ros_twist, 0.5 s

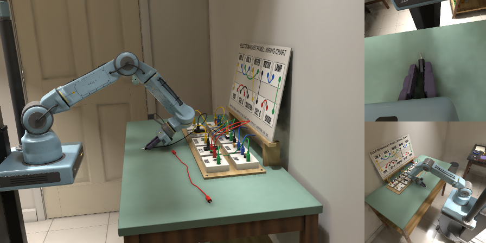R 488 45 814, -82 -9 -57, -11 99 1, 17. Base. Camera 468 -1476 1304, 11 96 -25, 99 -12 -6

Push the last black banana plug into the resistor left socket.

twist: {linear: {x: 0.000, y: 0.001, z: -0.001}, angular: {x: 0.00, y: 0.00, z: 0.00}}
gripper: {position: 0.000}
cmd_vel: {linear: {x: 0.000, y: 0.000}, angular: {z: 0.000}}
